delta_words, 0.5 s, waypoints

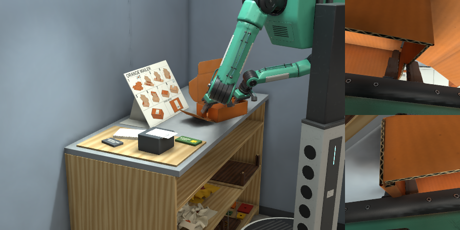R 345 709 2420, -32 87 38, -76 0 -65, 9. L 167 686 2279, -41 81 42, -73 -1 -68, 15. Base. Camera 730, 0 30 95, 100 0 0

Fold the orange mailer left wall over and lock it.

R left 1 away 1 tipaway 2 cw 1 tipleft 2 close 3 L left 19 up 63 near 51 tipnear 2 cw 3 tipright 12 close 3 B500500500
